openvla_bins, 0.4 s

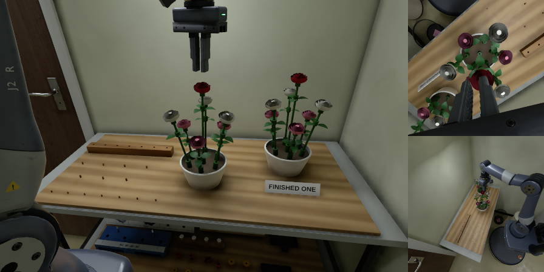R -8 -165 528, 1 88 48, -87 -23 44, 12. Base. Camera 477, -4 -88 -48

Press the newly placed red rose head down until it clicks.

117 147 61 128 129 125 151 128 128 128
